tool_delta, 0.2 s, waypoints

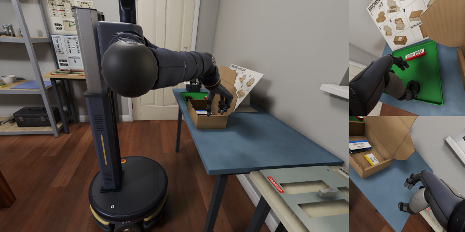R 185 268 606, -1 100 0, 89 0 46, 46, tips 15 16 124, 23 78 125, 7 78 125, -10 40 66, -21 39 60. L 169 325 1144, 0 100 0, -80 0 -59, 69, tips 15 -5 124, 24 -88 126, 6 -89 125, -10 -40 66, -21 -39 59. Base. Camera 1182, 3 44 90, 100 -6 0

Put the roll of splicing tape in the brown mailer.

R500500500500500500501t500500500i500500500m500500500r500500500l500500500 L487497500500499481501t500501500i500500500m500500500r500500500l500500500 B500500500
